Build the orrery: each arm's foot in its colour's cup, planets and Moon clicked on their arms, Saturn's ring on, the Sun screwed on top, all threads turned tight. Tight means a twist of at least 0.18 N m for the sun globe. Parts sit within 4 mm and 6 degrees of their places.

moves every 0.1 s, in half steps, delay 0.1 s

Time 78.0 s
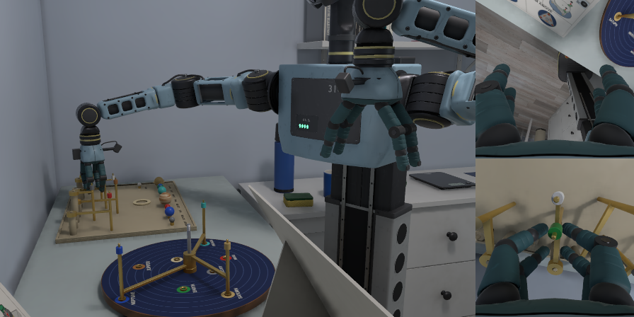C512 R389590580501600500553500415016t518484631i519516631m481515631r481484631e460519604 L551532422500600500429500571112t519566631i519434631m481434631r481566631e622503417

R498498506499482502500
hold
R502498501500498500500
R505498496500512500500
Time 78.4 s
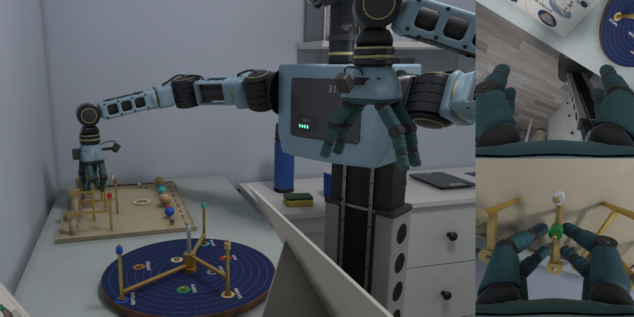C512 R388590580500600500560500420016t518484631i519516631m481515631r481484631e460519604 L551532422500600500429500571112t519566631i519434631m481434631r481566631e622503417

R508498493500522500500i500499500
R510498490500530500500
R510498490500530500500
R509498492500526500500
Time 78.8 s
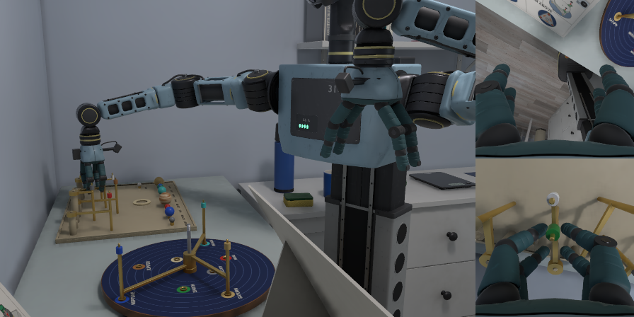C512 R389590579501600500550500414015t518484631i519516631m481515631r481484631e460519604 L550532422500600500429500570112t519566631i519434631m481434631r481566631e622503417

R508498493500520500500
R505498496500514500500
hold
R504498498
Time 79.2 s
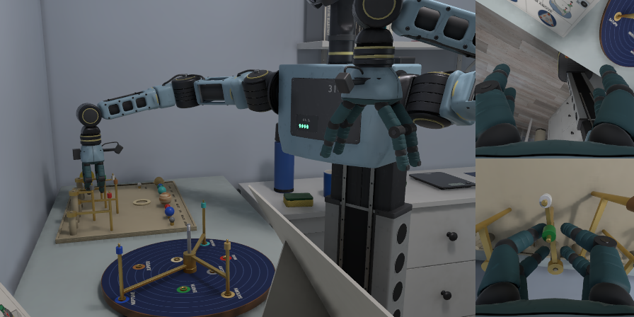C512 R390590578501600500541500409015t518484631i519515631m481515631r481484631e460519604 L551532422500600500429500571112t519566631i519434631m481434631r481566631e622503417

hold
hold
hold
R503478500
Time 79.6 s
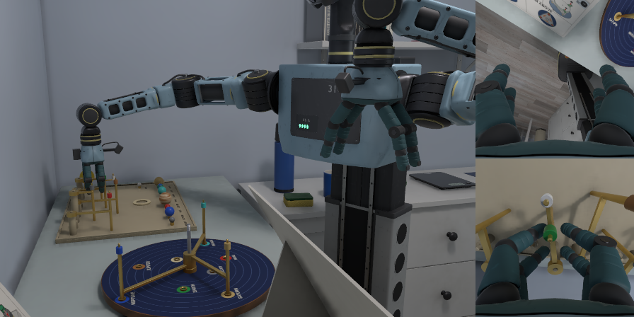C512 R390590578501600500540500408015t518484631i519515631m481515631r481484631e460519604 L551532422500600500429500571112t519566631i519434631m481434631r481566631e622503417

R502456501
R502424501
R504400498
R514388491500504500500
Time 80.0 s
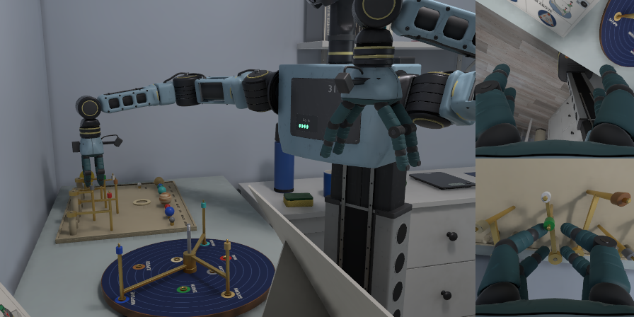C512 R390582578501600500540500408015t518484631i519515631m481515631r481484631e461518605 L550532422500600500429500570112t519566631i519434631m481434631r481566631e622503417

R528390479500508500500
R550414463502516501500
R566446449502520501500
R567488450500520500500
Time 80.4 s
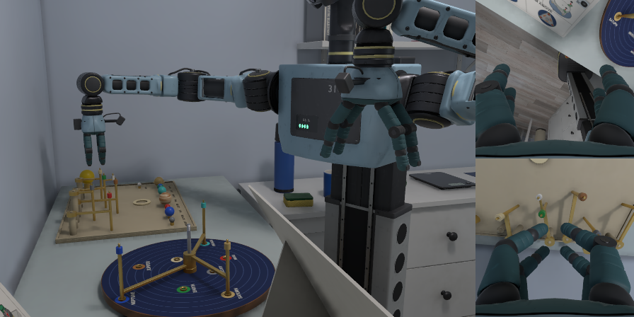C512 R394566574500600500535500406015t518484631i519515631m481515631r481484631e463516607 L551532422500600500429500570112t519566631i519434631m481434631r481566631e622503417

R557522458500518500500
R538544473
R521550486
R509536494
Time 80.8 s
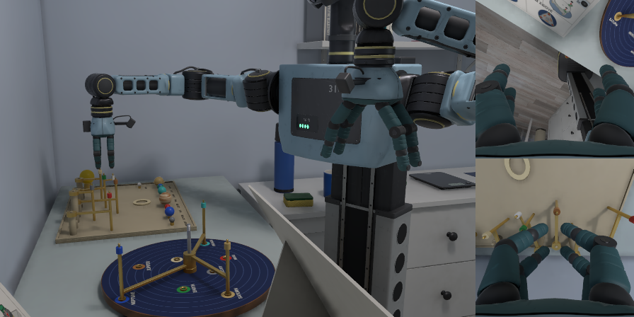C512 R402569568499600501526501404015t518484631i519515631m481515631r481484631e466515611 L551532422500600500429500570112t519566631i519434631m481434631r481566631e622503417

hold
R504506501
hold
hold
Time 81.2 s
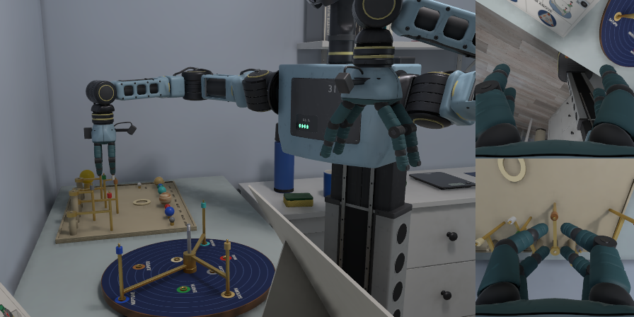C512 R403573567500600501526501403015t518484631i519515631m481515631r481484631e466515611 L551532422500600500429500571112t519566631i519434631m481434631r481566631e622503417

hold
R502532501
R502568501
R503596502
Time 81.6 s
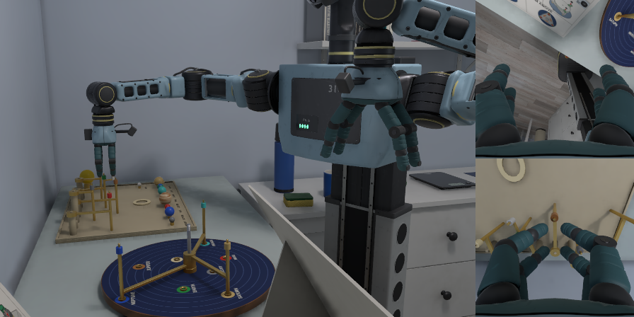C512 R403577567500600501526501403015t518484631i519515631m481515631r481484631e466515611 L551532422500600500429500570112t519566631i519434631m481434631r481566631e622503417

R503602502
R503584502
R503560502
R503536500
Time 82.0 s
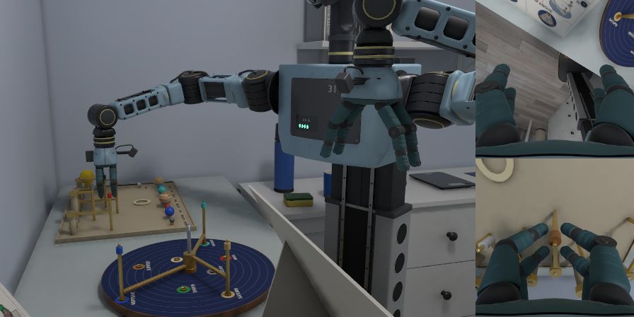C512 R403591568500600501526501403015t518484631i519515631m481515631r481484631e465517610 L550532422500600500429500571112t519566631i519434631m481434631r481566631e622503417

R503520500
R503510500
hold
hold
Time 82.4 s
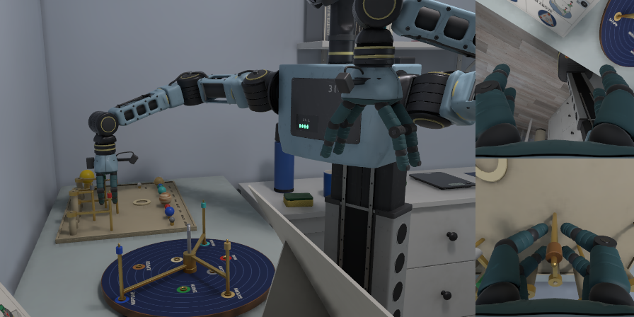C512 R403594567500600500526501403015t518484631i519515631m481515631r481484631e464517609 L551532422500600500429500571112t519566631i519434631m481434631r481566631e622503417

hold
Rt500505500i500496500m500496500r500505500
hold
Rt500505500i500496500m500496500r500505500
Rt500505500i500496500m500495500r500505500
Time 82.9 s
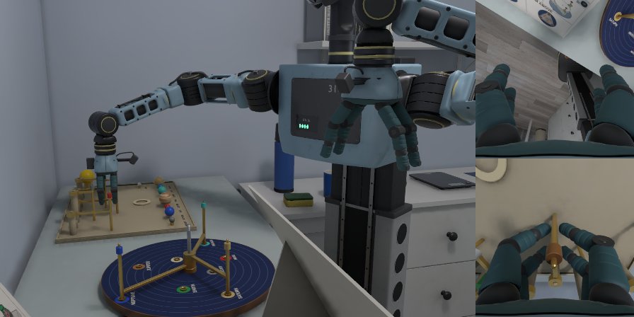C512 R403595568500600500526501403008t518488631i519513631m481513631r481488631e464517609 L551532422500600500429500570112t519566631i519434631m481434631r481566631e622503417

Rt500505500i500496500r500505500
Rt500501499i500499499m500499499r500502499
Rt500511494i500481491m500482491r500519490
Rt500522486i500466477m500467477r500533476
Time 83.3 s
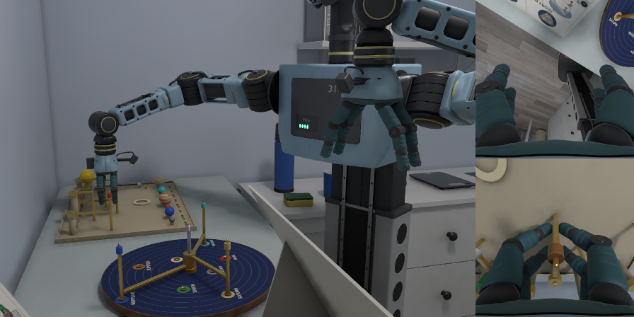C512 R403594568500600500526501403005t518490631i519512631m481511631r481490632e464517609 L551532422500600500429500571112t519566631i519434631m481434631r481566631e622503417

R502496501t500528480i500458466m500459466r500541465
R503484500t500527482i500460467m500460467r500540467
R503466500r500539468
R503432500
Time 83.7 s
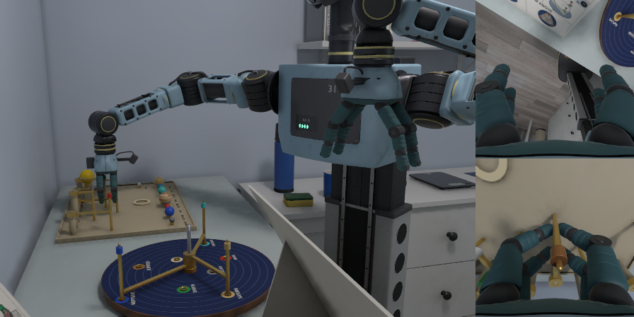C512 R403594568500600500526501403001t518493629i519510630m481510630r481493630e464517609 L550532422500600500429500571112t519566631i519434631m481434631r481566631e622503417

R504400498498498499500
R510384483498486499500
R522390464500470500500
R539420432500444500500
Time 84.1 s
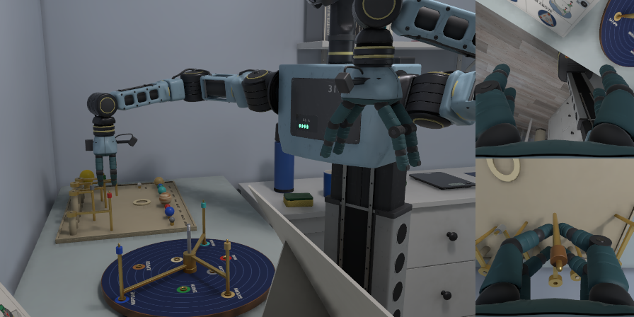C512 R404579566500600500529500404001t518493629i519510630m481510630r481492630e466515611 L551532422500600500429500570112t519566631i519434631m481434631r481566631e622503417

R553454402500420500500
R564480381500402500500
R570494370500392500500
R575500366500388500500
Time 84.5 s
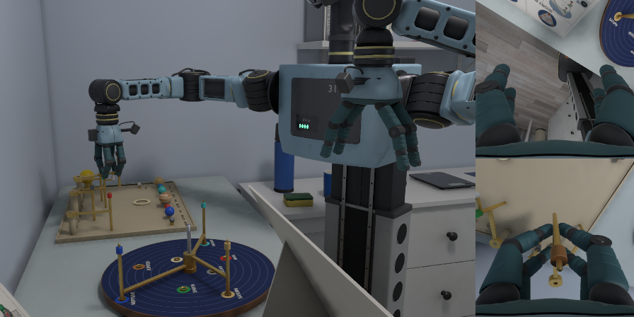C512 R411571551500600500567500426001t518493629i519510630m481510630r481492630e464516608 L551532422500600500429500570112t519566631i519434631m481434631r481566631e622503417

R576502365498386499500t501525484i500460466m500460467e457516438 Le500502500
R576504365498386499500
R575502364498386499500
R575502364498386499500
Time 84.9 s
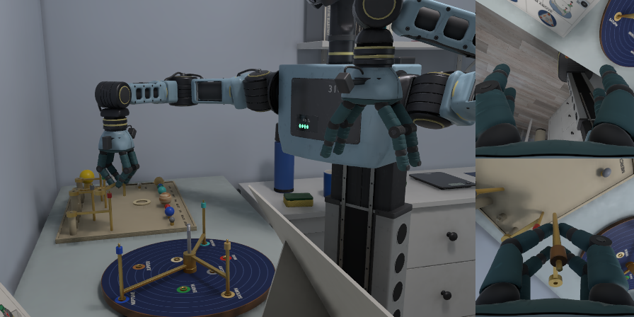C512 R423572529500600500598500481001t519493629i519510630m481510630r481492630e457519599 L551532422500600500429500571112t519566631i519434631m481434631r481566631e622503417

R576502365498386499500
R576504365498386499500
R576504365498388499500
R576504365498388499500e480510377
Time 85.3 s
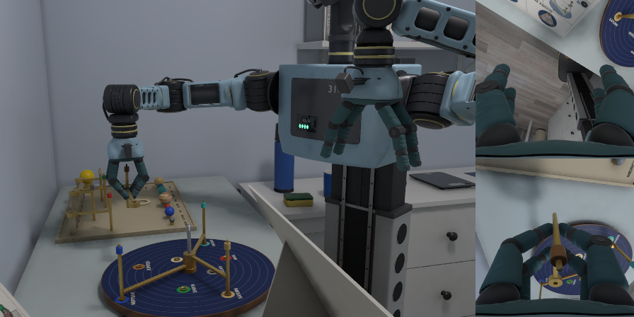C512 R435573506500600501590499544001t519493629i519510630m481510630r481492630e450522583 L551532422500600500429500571112t519566631i519434631m481434631r481566631e622504417

R574502368497388500500
R569502374497394500500
R564502385497404500500
R551500408497422500500
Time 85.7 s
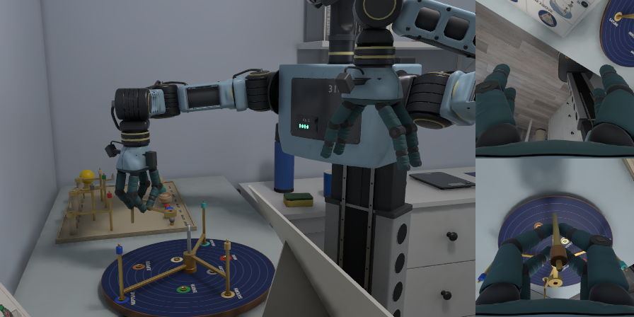C512 R446574484500600501548499588001t519493629i519510630m481510630r481492630e447523563 L551532422500600500429500571112t519566631i519434631m481434631r481566631e622503417

R538500433497442500500
R522500461497466500500
hold
R504498495500494500500
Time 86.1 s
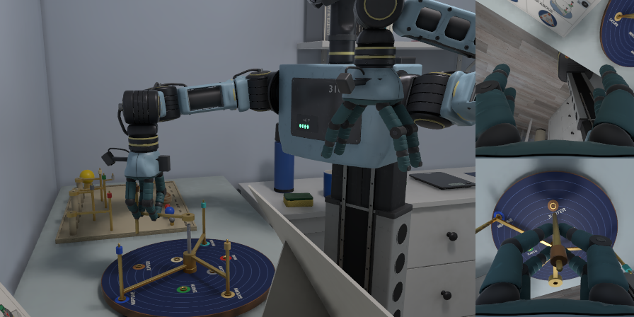C512 R452574473500600500518500598001t519493629i519510630m481510630r481492630e448524550 L551532422500600500429500571112t519566631i519434631m481434631r481566631e622503417

R502498501
R500498503500500500500
hold
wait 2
R499500504t499525484
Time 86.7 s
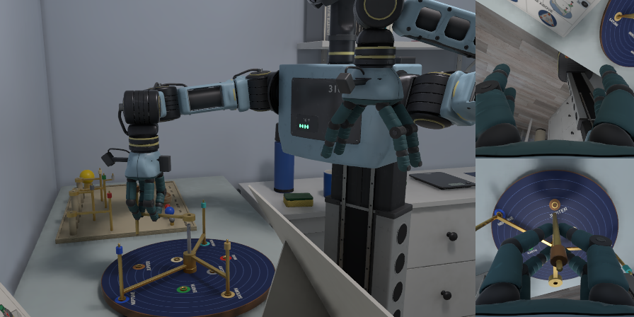C512 R452574473500600500516500599001t519493629i519510630m481510630r481492630e449524549 L551532422500600500429500570112t519566631i519434631m481434631r481566631e622503417

hold
hold
hold
R500500503501500498500
R500502503
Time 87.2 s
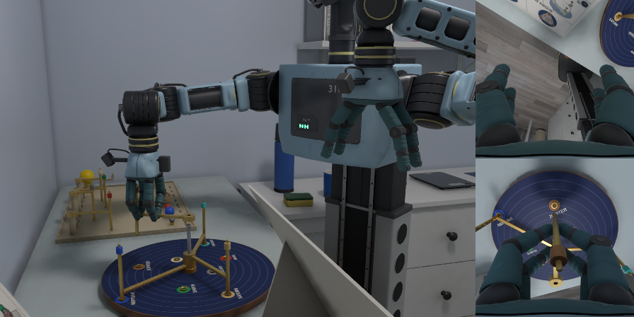C512 R452574473500600500516500599001t518493629i519510630m481510630r481492630e449524549 L551532422500600500429500571112t519566631i519434631m481434631r481566631e622503417

R500504503502500497500
R500506500
R500506500502498497500t500524485i500459465m500460466
R500506500
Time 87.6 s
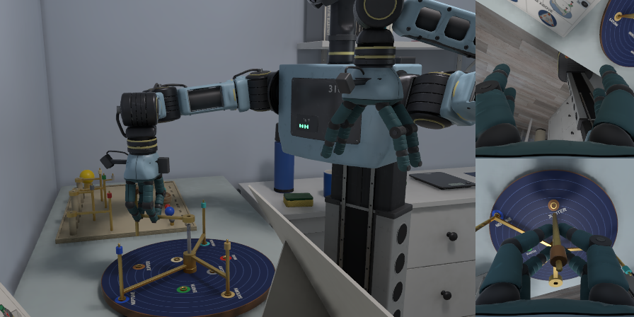C512 R452575473502600502516498599001t518493629i519510630m481510630r481492630e449525549 L551532422500600500429500571112t519566631i519434631m481434631r481566631e622503417

R499504502
R500504503
R500504503
R500506503
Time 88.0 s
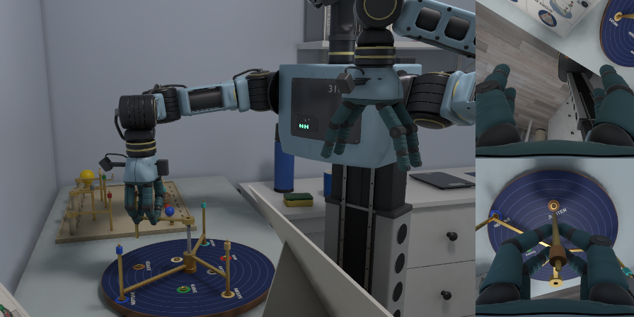C512 R451576473502600502515497599001t518492629i519509630m481509630r481492630e449525548 L551532422500600500429500571112t519566631i519434631m481434631r481566631e622503417

R502506501
R502506501
hold
hold
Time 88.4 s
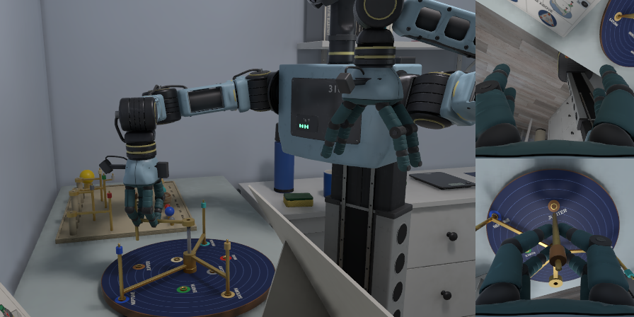C512 R451577473502600502515497599001t518492629i519509630m481509630r481492630e449526548 L551532422500600500429500570112t519566631i519434631m481434631r481566631e622503417

hold
hold
R500524503
R502550504500502500500
R502570504
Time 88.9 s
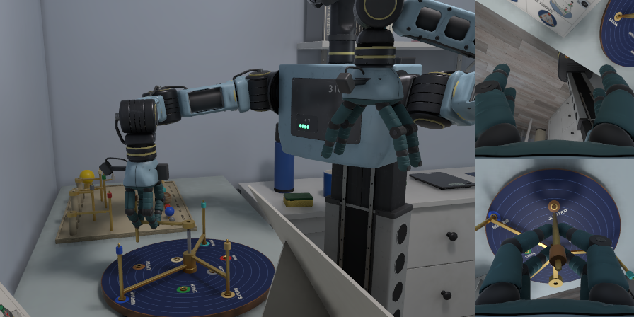C512 R451581473502600502516497599001t518492629i519509630m481509630r481492630e449527548 L551532422500600500429500571112t519566631i519434631m481434631r481566631e622503417

R502570504e504520498
R500556503
R502536501
R502520501
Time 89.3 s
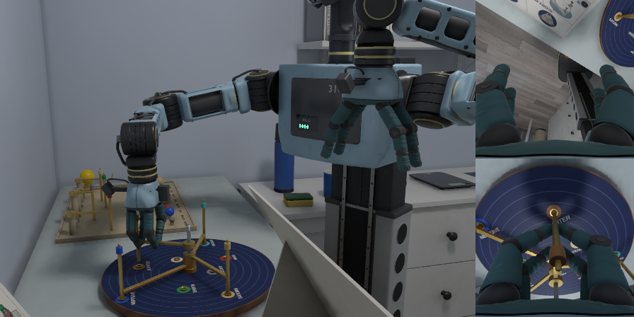C512 R451590473502600503516497599001t518492629i519509630m481509630r481492630e450530548 L551532422500600500429500571112t519566631i519434631m481434631r481566631e622503417

R502512501
R500508503
hold
hold
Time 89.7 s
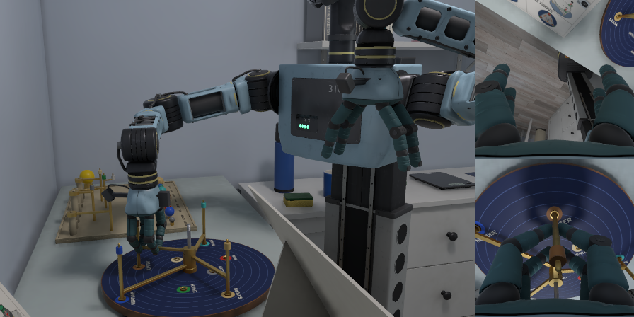C512 R452592473502600502516497599001t518492629i519509630m481509630r481492630e450531548 L551532422500600500429500571112t519566631i519434631m481434631r481566631e622503417

hold
Rt500513494i500476486m500476486r500522487
Rt501500500i500499500m500501500r500501500
Rt500498500i500502500m500502500r500498500
Rt500497500i500504500m500504500r500497500
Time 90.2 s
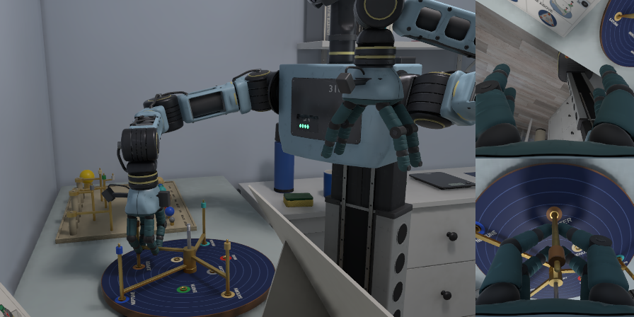C512 R452592473502600502516497599004t518491630i519511631m481511630r481491631e450531548 L551532422500600500429500570112t519566631i519434631m481434631r481566631e622503417

hold
hold
Rt500499500r500497500
Rt500498500i500501500r500497500
R502488501t500497501i500502501m500501501r500496501
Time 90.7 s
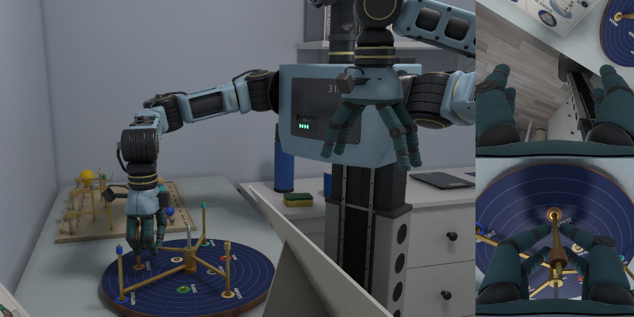C512 R451593473502600502516497599009t518488630i519514630m481514630r481488630e450531548 L551532422500600500429500571112t519566631i519434631m481434631r481566631e622503417

R502468501
R500436503t501498501m500502501
R500402503m500501500r500499500
R499378504500502500500t500499500
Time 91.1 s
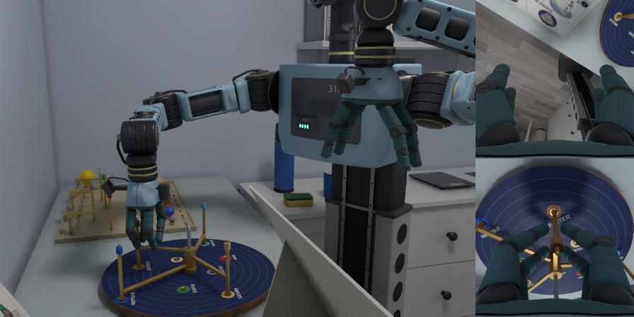C512 R451587473502600502516497599014t518485631i519515631m481515631r481485631e450529548 L551532422500600500429500571112t519566631i519434631m481434631r481566631e622503417

R497366508502506501500t500499500
R488378519502522501500
R474406535500546500500
R456442555500570500500e490474547
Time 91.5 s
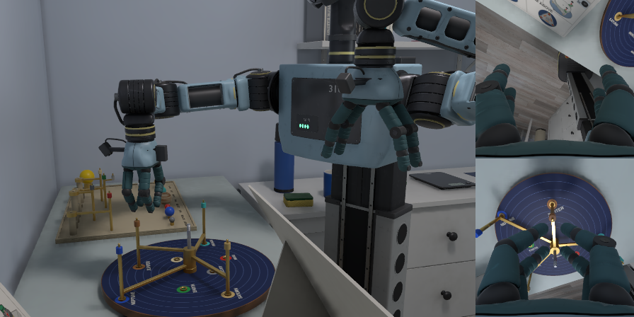C512 R450566474502600502523498597015t519484631i519515631m481516631r481484631e448522549 L551532422500600500429500570112t519566631i519434631m481434631r481566631e622503417

R444474571500590500500
R437494580500604500500
R434504585500610500500
R432508587502612501500
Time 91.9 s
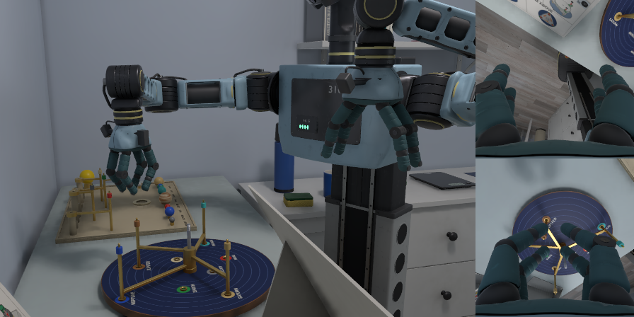C512 R442562485502600500567498574015t519484631i519515631m481516631r481484631e447519559 L551532422500600500429500570112t519566631i519434631m481434631r481566631e622504417

R432508587502612501500
R434508585502612501500
R434508585502612501500e508496566
R434508585502612501500e510494563
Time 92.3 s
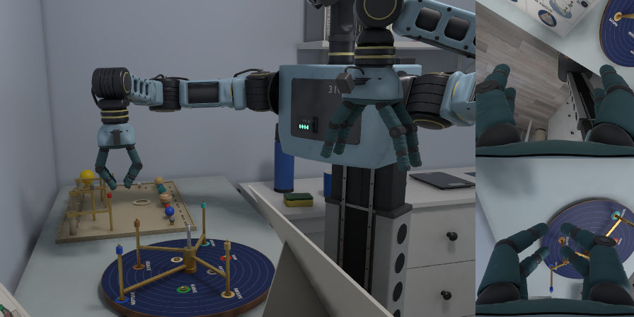C512 R431563499502600499598498521015t519484631i519515631m481516631r481484631e447520572 L551532422500600500429500570112t519566631i519434631m481434631r481566631e622504417

R434508585502614501500e513494560
R434508585502614501500
R434508585502612501500
R432506584502612501500
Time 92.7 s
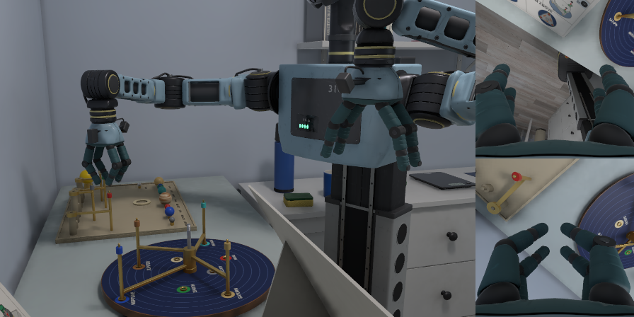C512 R420565513501600499591498458015t519484631i519515631m481516631r481484631e449519582 L551532422500600500429500571112t519566631i519434631m481434631r481566631e622503417

R432506584502612501500
R437512580503606500500
R446518572503594500500
R460528553502570501500
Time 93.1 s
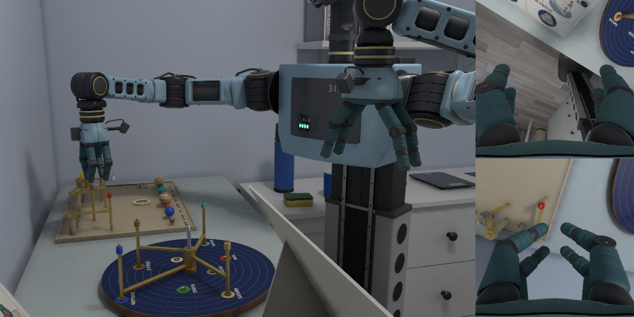C512 R409566526501600499550499413015t519484631i519515631m481516631r481484631e452519589 L551532422500600500429500571112t519566631i519434631m481434631r481566631e622503417

R476538532502544501500
R488536516
hold
hold
